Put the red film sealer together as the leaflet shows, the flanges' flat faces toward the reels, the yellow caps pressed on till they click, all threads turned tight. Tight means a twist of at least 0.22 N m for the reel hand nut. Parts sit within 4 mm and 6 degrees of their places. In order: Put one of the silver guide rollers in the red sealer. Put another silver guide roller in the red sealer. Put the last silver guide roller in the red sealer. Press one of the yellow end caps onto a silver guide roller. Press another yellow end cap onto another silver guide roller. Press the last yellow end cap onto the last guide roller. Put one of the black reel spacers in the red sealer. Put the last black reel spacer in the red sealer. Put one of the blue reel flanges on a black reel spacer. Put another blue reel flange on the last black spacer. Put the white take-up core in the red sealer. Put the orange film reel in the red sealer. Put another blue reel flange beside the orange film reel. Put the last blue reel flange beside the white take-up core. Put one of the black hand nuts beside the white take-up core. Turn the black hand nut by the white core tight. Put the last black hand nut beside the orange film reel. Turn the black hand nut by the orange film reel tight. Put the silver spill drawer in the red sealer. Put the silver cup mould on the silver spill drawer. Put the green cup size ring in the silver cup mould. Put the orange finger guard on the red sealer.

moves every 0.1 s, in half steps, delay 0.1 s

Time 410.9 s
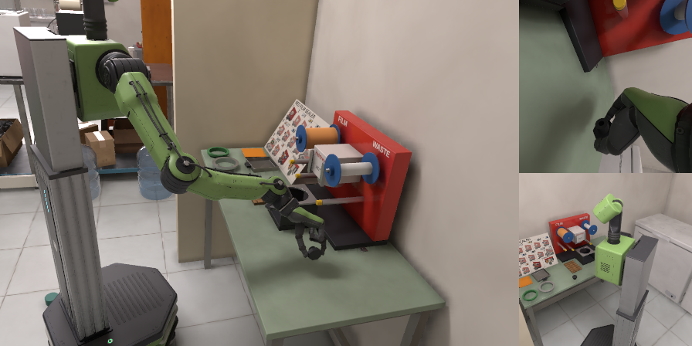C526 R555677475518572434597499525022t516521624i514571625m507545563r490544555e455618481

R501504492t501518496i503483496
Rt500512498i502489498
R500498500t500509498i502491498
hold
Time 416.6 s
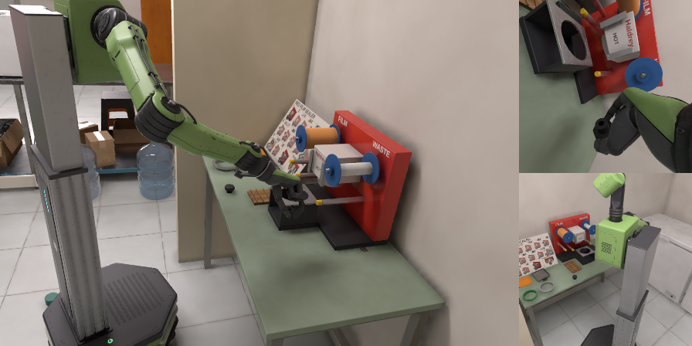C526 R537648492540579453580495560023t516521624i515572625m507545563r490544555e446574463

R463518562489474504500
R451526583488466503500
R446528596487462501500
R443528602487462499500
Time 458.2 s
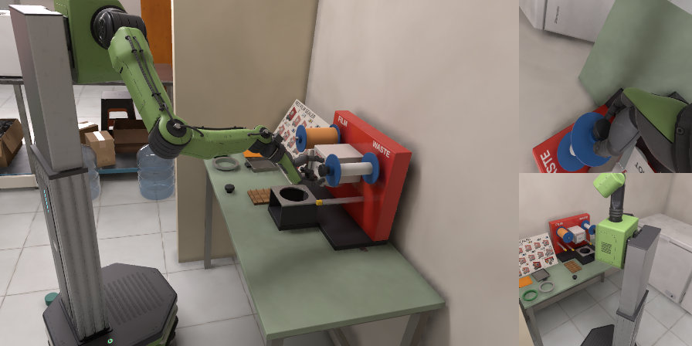C526 R557626517596500527512590458026t515519625i515575625m506543574r490540566e448592479

Rt500504500i500495500
Rt500504500i500499500
Rt500501500i501497500
Rt500508498i501491498m500500498r500500498
Rt501514497i502484497m500500497r500500497
Rt501517496i502481496m500500497r500500497
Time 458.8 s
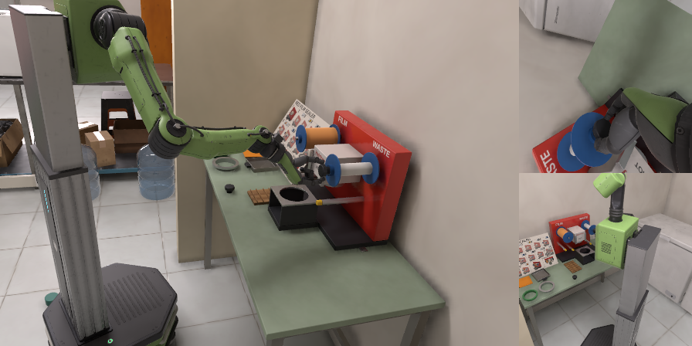C526 R557626517596500527512590458021t515522624i515573625m507543573r490540565e448592479

Ri502482496m500500497r500500497
Rt501517496m500500497r500500497
Rm500500497r500500497
Rm500500497r500500497
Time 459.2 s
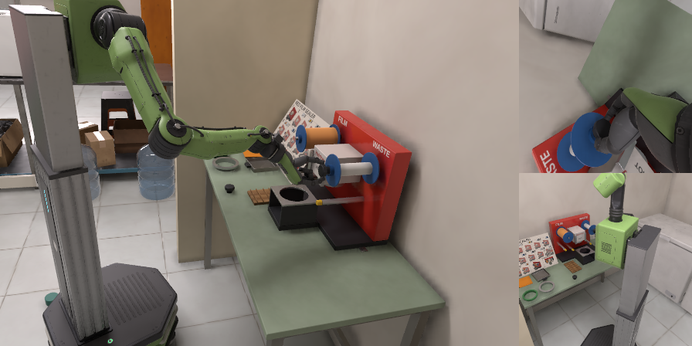C526 R557626517596500527511590458021t515522624i515572625m507544569r490540561e448592479

hold
Ri502482495m500500497r500501497
hold
hold
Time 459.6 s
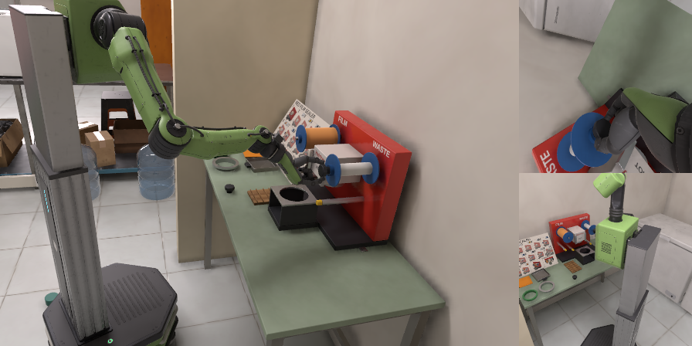C526 R557626517596500527512590458021t515522624i514572625m507544565r490541557e448592479

Ri503482496m500501498r500501499
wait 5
Rt501515497i502485497m500500501r500500501
Rt500500499i500500499m500500502
Rt499495500i500505500m500500503r500499502
Rt494496500i505504500r500499502
Rt487500500i512500500m500500502r500499503
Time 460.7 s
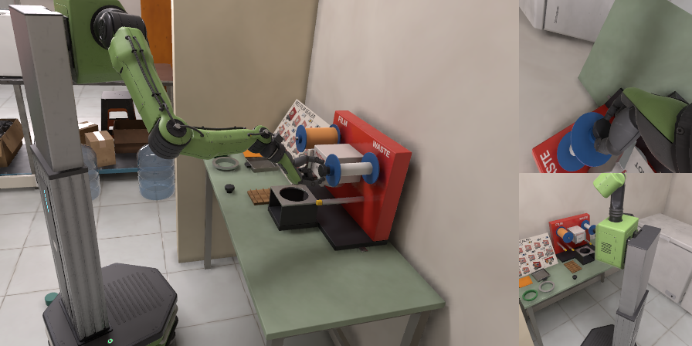C526 R557626517596500527512590459026t515519624i516576625m507544566r490542558e448592479

Rt483506500i517494500m500500502
Rt485508500i515492500
Rt495510500i506491499m500500502r500500501
Rt505514500i496487498r500500501
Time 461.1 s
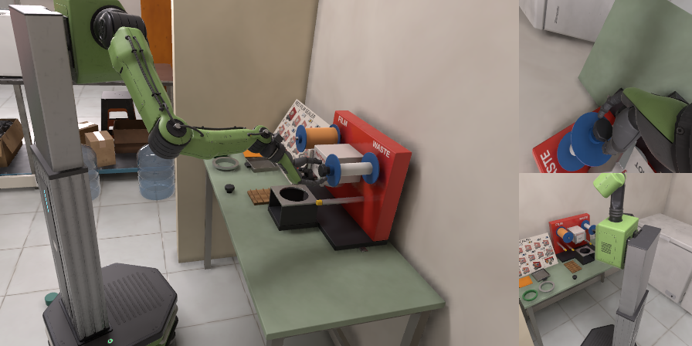C526 R557626517596500527512590458018t495524624i535570625m507544568r490541560e448592479

Rt512518499i490483496
Rt515513499r500500501
Rt515512499
Rt516512498i492486495m500500501
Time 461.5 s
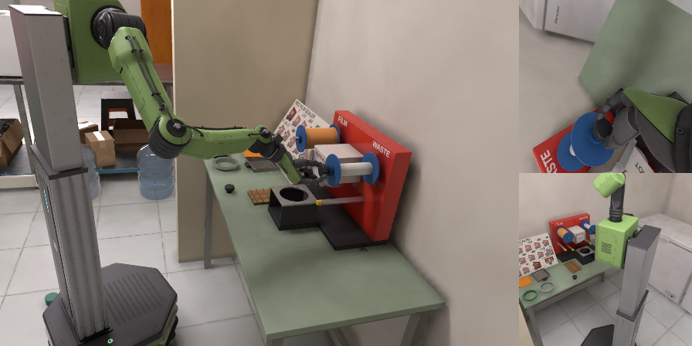C526 R557626517596500527512590458011t499529625i532566625m507544569r490541562e448592479

Rt516514497i491486495
Rt516515496i490486495
Rt516516496i491485495
Rt516518495i492484495
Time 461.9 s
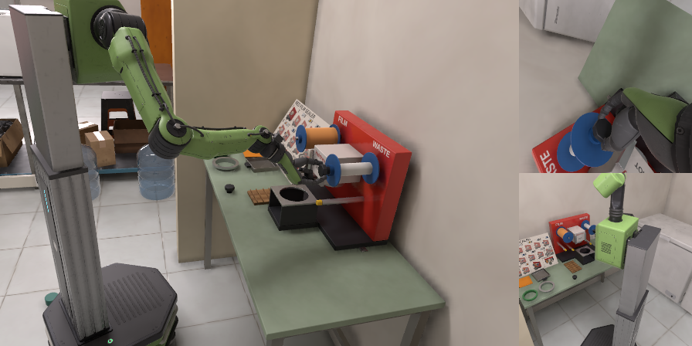C526 R557626517596500526511590458018t505524625i525569626m507544570r490541562e448592479

Ri493483495r500500501
Rt512520494
Rt505500499i496501500
Rt503497499i498503500
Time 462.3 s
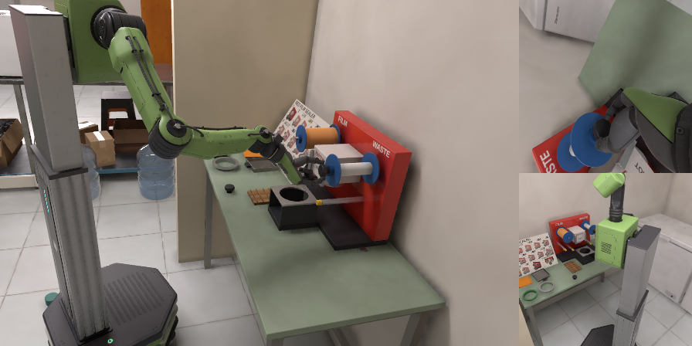C526 R557626517596500526511590458021t515522625i515572625m507544570r490541563e448592479

Rt502496500i499504500
Rt498497500i502503500
Rt490499500i510500500
R500500500t482504500i517496500
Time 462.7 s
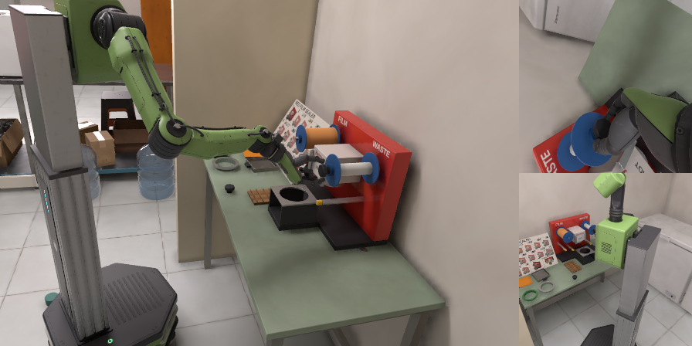C526 R557626517596500527512590458027t516518624i516577626m507544570r490541563e448592479

Rt481508500i518492500
Rt489509500i511491500
Rt501513500i500488499
Rt510517499i492484496
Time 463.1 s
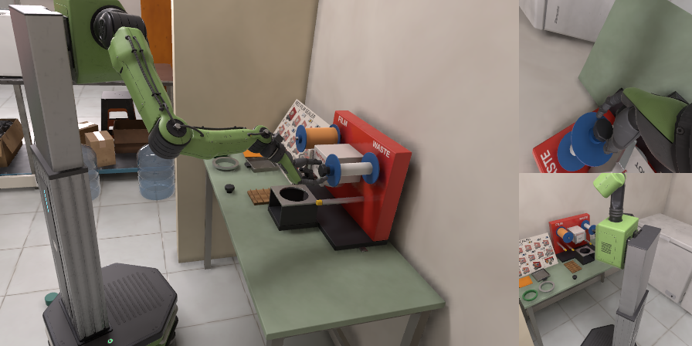C526 R557626517596500527512590458017t496525625i535569626m507544570r490541563e449592479

Rt512518498i490483495
Rt515512499i491486496
Rt515512499
Rt516513498i491487495
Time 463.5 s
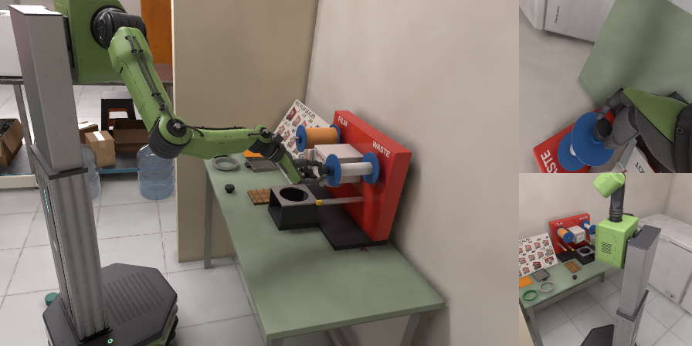C526 R557626517596500527512590458012t499528625i532565626m507544570r490541563e449592479

Rt516514497i490486495
Rt517515495i490486494
Rt517516495i491485494
Rt517518495i493483495
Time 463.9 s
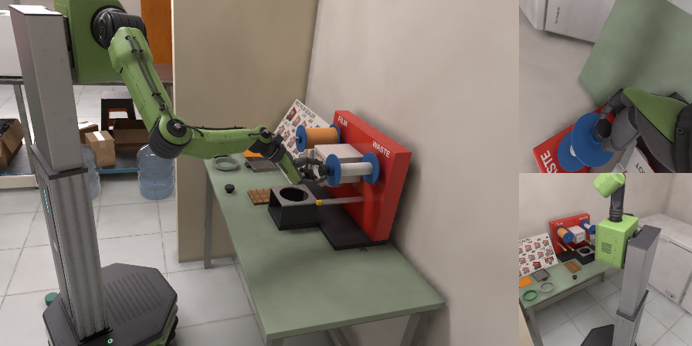C526 R558626517596500526512590458018t504524624i524570626m507544570r490541563e449592479

Rt515519495i494483495
Rt514520495
Rt507515497i498486497
Rt506504499i498497499
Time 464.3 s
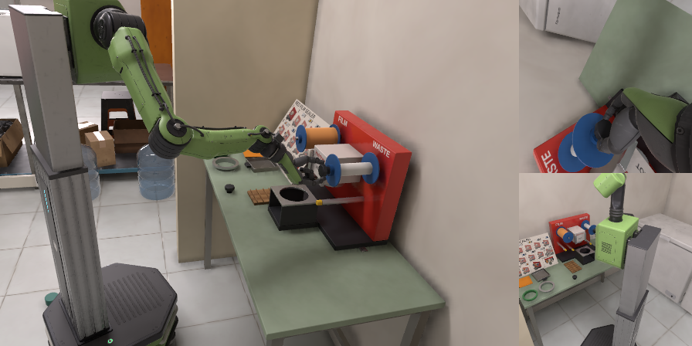C526 R558626516596500526512590458020t512522624i517571625m507544570r490541563e449591479

Rt506496500i497505500
Rt505495500
hold
Rt500498500i501501500
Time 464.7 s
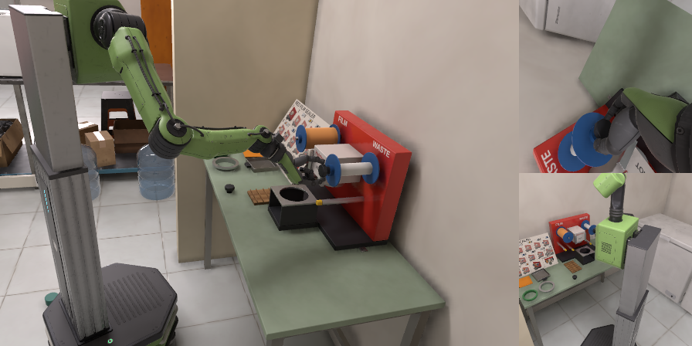C526 R557626517596500527512590458027t517519624i514576626m507544570r490541563e449592479

Rt499499500
Rt500501500i499500500
Rt499500500i499500500m500500502r500500501
Ri501500500m500499504r500499503
Rm500500502
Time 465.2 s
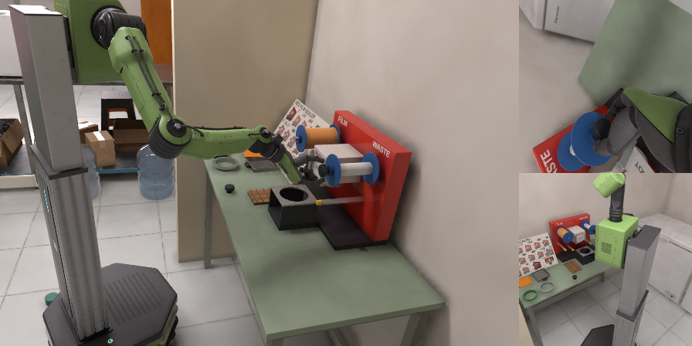C526 R557626517596500527512590458028t516518624i514577626m507544572r490541564e449592479

R502500501496498500500t499495500i501504500m500500502
R504498502487492501500r500500501
R506498501478488501500t499497500
R509498500473488501500
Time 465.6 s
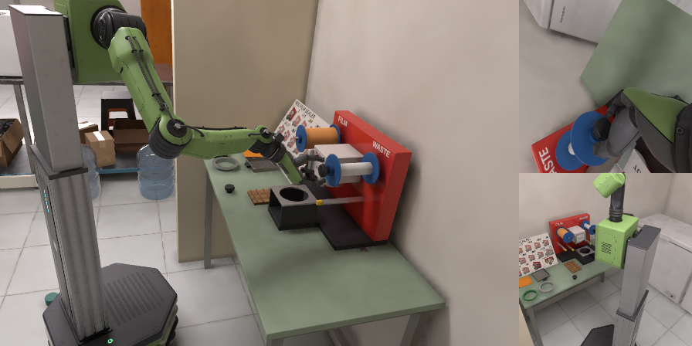C526 R558626517595503531514586451034t515514624i515580626m507544574r490540566e449592479

R509498500475488502500
R508498501478490501500
R506500501482492501500
R503500499491496500500
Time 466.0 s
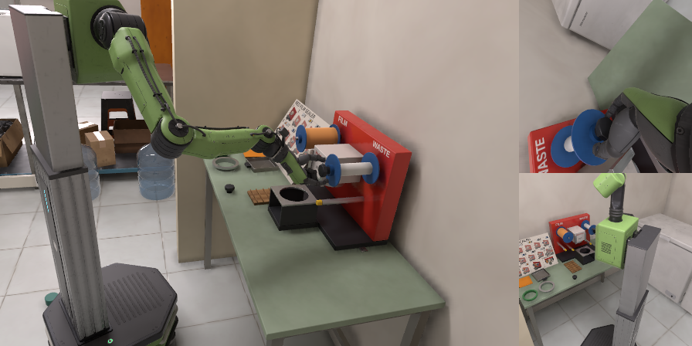C526 R560626518592509537517578439034t515514624i515581626m507544574r490540566e450592480

hold
R500498500498500499500
Rt500506500i500495500
R499500502500500500500
